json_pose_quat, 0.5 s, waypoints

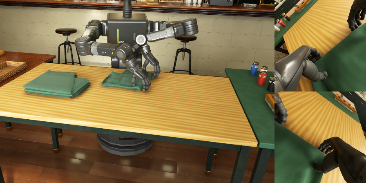R 585 47 799, -15 -6 -99, 34 93 -11, 48, tips 15 14 125, 21 77 125, 4 78 125, -13 78 122, -28 79 109. L 412 122 799, 4 -16 -99, -55 -83 11, 47, tips 15 -15 124, 21 -77 125, 4 -78 125, -13 -78 122, -27 -81 109. Base. Camera 1815 -90 1339, -90 9 -42, 9 100 2
{"right": {"position": [0.585, 0.047, 0.799], "rotation": [0.070, -0.178, -0.981, 0.044], "gripper": 0.048, "thumb": [0.015, 0.014, 0.125], "index": [0.021, 0.077, 0.125], "middle": [0.004, 0.078, 0.125], "ring": [-0.013, 0.078, 0.122], "little": [-0.028, 0.079, 0.109]}, "left": {"position": [0.412, 0.122, 0.799], "rotation": [0.072, 0.955, -0.286, 0.040], "gripper": 0.047, "thumb": [0.015, -0.015, 0.124], "index": [0.021, -0.077, 0.125], "middle": [0.004, -0.078, 0.125], "ring": [-0.013, -0.078, 0.122], "little": [-0.027, -0.081, 0.109]}, "base": [0.000, 0.000, 0.000]}

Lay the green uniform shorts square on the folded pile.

{"right": {"position": [0.582, 0.040, 0.798], "rotation": [0.073, -0.179, -0.979, 0.063], "gripper": 0.031, "thumb": [0.015, 0.023, 0.125], "index": [0.021, 0.068, 0.125], "middle": [0.004, 0.069, 0.125], "ring": [-0.012, 0.068, 0.122], "little": [-0.028, 0.070, 0.109]}, "left": {"position": [0.408, 0.116, 0.798], "rotation": [0.089, 0.953, -0.287, 0.034], "gripper": 0.033, "thumb": [0.015, -0.022, 0.124], "index": [0.021, -0.068, 0.125], "middle": [0.004, -0.070, 0.125], "ring": [-0.013, -0.068, 0.122], "little": [-0.027, -0.073, 0.109]}}
